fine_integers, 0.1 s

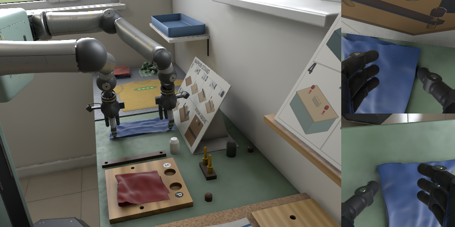R 392 123 47, -4 21 -98, -20 96 22, 55, tips 0 -37 145, 23 36 147, 0 36 146, -23 36 147. L 629 165 44, -4 20 -98, 20 -96 -20, 55, tips 0 37 145, 23 -36 147, 0 -35 147, -23 -36 147. Base. Camera 635 -1060 662, 0 90 -43, 100 -3 -6
39200,12269,4654,3131,-30846,-3368,5532,0,-3719,14506,2303,3586,14660,0,3584,14643,-2303,3559,14675,62884,16528,4431,-29209,-3025,266,5506,0,3740,14473,2303,-3588,14672,0,-3536,14685,-2303,-3553,14702,0,0,0

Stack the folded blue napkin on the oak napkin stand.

39179,12234,7079,3136,-30838,-3359,5595,0,-3759,14496,2303,3574,14709,0,3586,14609,-2303,3606,14663,62823,16587,6930,-29208,-3031,291,5601,0,3783,14462,2303,-3616,14663,0,-3598,14689,-2303,-3620,14704,13,-12,0
